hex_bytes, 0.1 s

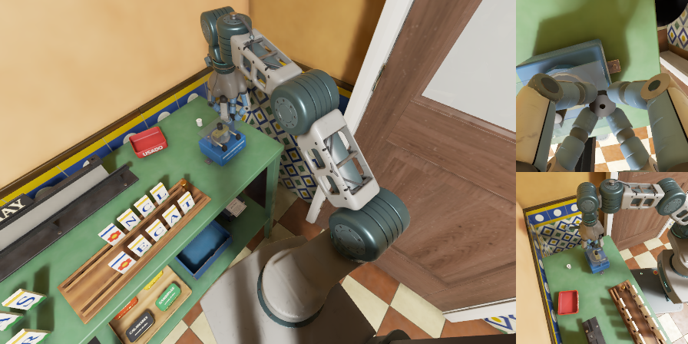R -86 520 597, 0 100 0, 99 0 -16, 21, tips 0 -20 157, 21 0 158, 0 20 158, -19 0 158. Base. Camera 639, 0 81 59, 100 0 0

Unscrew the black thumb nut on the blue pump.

8008037FA81B806554F7F8008008007F38007EB8007F67EA8128007E8800800800
